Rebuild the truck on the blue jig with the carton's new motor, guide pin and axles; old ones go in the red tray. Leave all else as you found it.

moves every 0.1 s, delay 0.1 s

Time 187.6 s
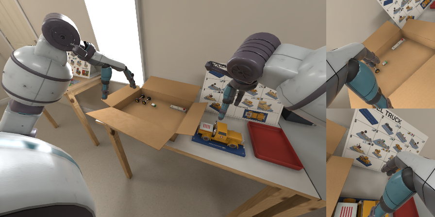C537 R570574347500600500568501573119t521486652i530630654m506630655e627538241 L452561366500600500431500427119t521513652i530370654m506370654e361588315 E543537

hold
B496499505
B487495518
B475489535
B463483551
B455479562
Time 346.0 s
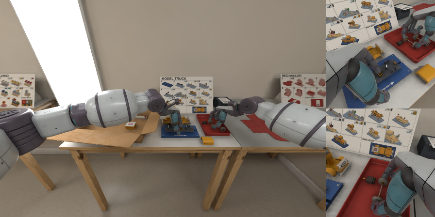C528 R583612405457590501502500600041t521516651i521599650m508555584e652566273 L523603383536591481471492405034t522479653i521405654m509446593e394555313 E500528

Rt499500501i500501502
Rt499499501i500501503 Li499497501
Rt499499500i500501503
R500500501t501497500i500503503
R500496501t502496500i500504502
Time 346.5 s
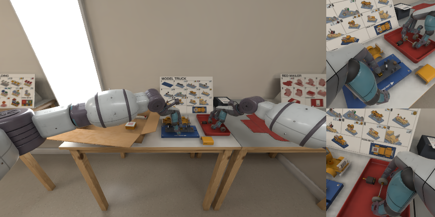C528 R583612405457590501502500600044t520514652i521601653m508555584e652566273 L523603383536591481471492405034t522479653i521405654m509446593e394555313 E500528

R500490501t501497500
R500481500t500498501i500503500m500500504
R500475500t500498501m500499506
R500478501t500498501m500500507e501489501
R500485501i500501500m500500505 Li499497501
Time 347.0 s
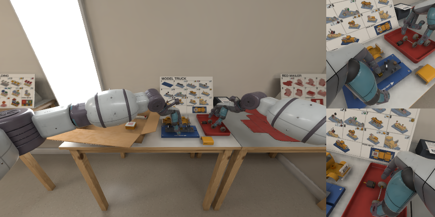C528 R582604405457590501502500600050t521510653i521606655m508554587e652564273 L523603383536591481471492405034t522479653i521405654m509446593e394555313 E500528

R501493501
hold
Rm500500501
hold
R499502501t500503500
R495504499t500505498i500496499
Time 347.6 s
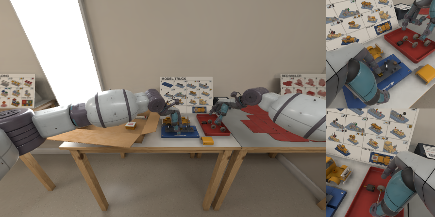C528 R583600405457590501502500600052t521509653i521607655m508554593e652562273 L523603383536591481471492405034t522479653i521405655m509446593e394555313 E500528

R489507496t501508491i500493492
R477506491501501498500t503511484i502490487 Li499496500
R464503486501502496500t503509482i503491483
R455501482501503495500t502508488i503491487
R451500481501503495500t500507495i502491493e494498509
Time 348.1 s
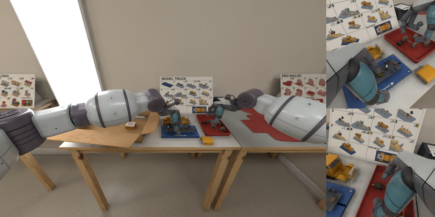C528 R573602401459591502503499600033t524522639i523595642m508554593e652563274 L523603383536591481471492405034t522479653i521405655m509446593e394555313 E500528

R451500481502503495500t500509499i502490498e491498513
R453501482501502495500t500506500i501495500e489501515 Li499496500
R463507485501502496500t500506499i500495500e489504513
R475513490500501497500t500501499i500496500
R488516495t500501500
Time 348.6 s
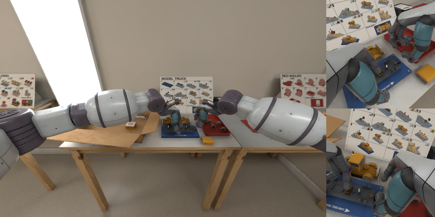C528 R550603391468594507508496600017t524532634i526584635m508554593e647563280 L523603383536591481471492405034t522479653i521405655m509446593e394555313 E500528

R496516499t500501500
R500510501500500500500
R500504501i500498499m500500499
Ri500501500m500500501
Ri500499500m500500501
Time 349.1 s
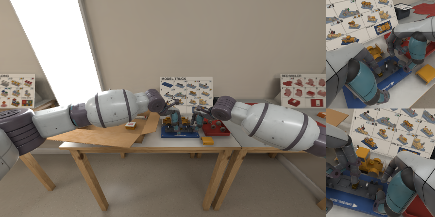C528 R547609390469595507509496600013t524534633i526580635m508554592e646566281 L523603383536591481471492405034t522479653i521405655m509446593e394555313 E500528

R500502501t500501500i500501500m500500501
R499506500
R498511500
R498513500t500501500
R499513500
R499509500
